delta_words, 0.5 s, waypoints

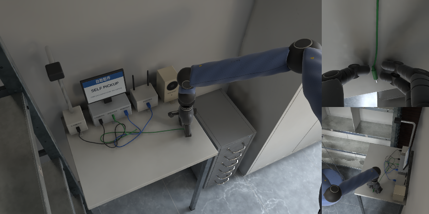R 147 1163 784, 6 100 1, -13 -1 99, 24, tips 0 -24 159, 15 24 159, -15 21 160. Base. Camera 1166, 2 78 62, 100 -2 0

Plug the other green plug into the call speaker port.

R left 4 down 1 tipaway 0 close 9t500507497i500496499m500495498 B500500500
